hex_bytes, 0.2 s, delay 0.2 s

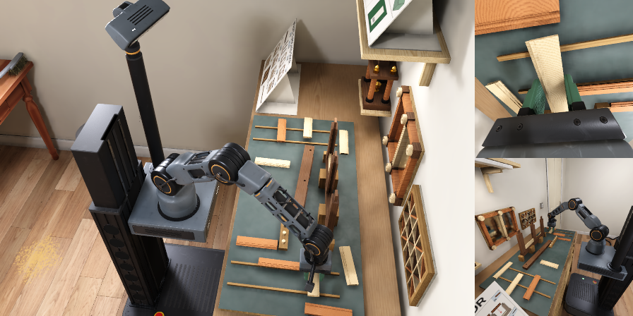R 204 1266 704, 2 100 -1, -99 3 12, 35. Base. Camera 1322, -2 72 70, 100 3 0

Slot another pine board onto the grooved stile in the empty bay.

7697BF5D89C9982420B68800800800
